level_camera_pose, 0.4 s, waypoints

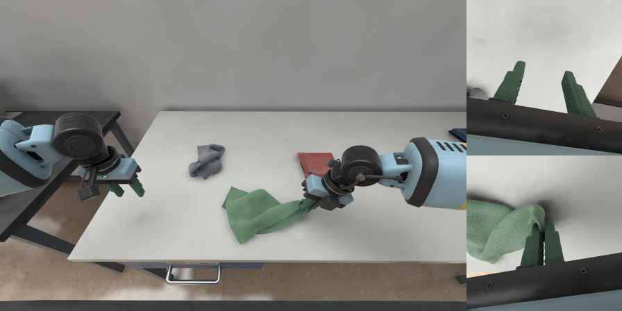R 225 469 231, -27 96 0, 95 26 -17, 4. L -299 405 247, 1 100 0, -100 1 0, 51. Base. Head 0 46. Camera 1319, 0 72 70, 100 0 0
R556617308473596500595526483004 L425601312501600500400501500051 B500500500 E500500

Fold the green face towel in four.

R556617308473596500595526483003 L435602309501600500402501521051
